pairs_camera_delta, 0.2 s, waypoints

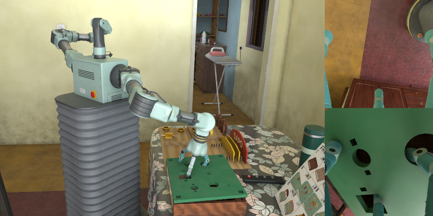R 132 271 1311, -19 89 41, 66 43 -62, 99, tips 0 -71 149, 43 23 147, -47 25 150. L -470 -278 2157, -1 95 30, 73 22 -65, 142, tips 0 82 147, 71 -41 147, -71 -41 147. Base. Camera 737, 1 -95 -30

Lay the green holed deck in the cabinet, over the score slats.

R: position x=+0 y=+7 z=+2 rotation rx=-1.1 ry=+0.3 rz=-0.9 thumb thumb_x=+0 thumb_y=-27 thumb_z=-11 index index_x=-13 index_y=-2 index_z=-1 middle middle_x=+14 middle_y=-6 middle_z=-1 | L: position x=+0 y=+1 z=+1 rotation rx=+0.0 ry=+0.0 rz=-0.1 | base forward=+0 left=+0 turn_left=+0.0
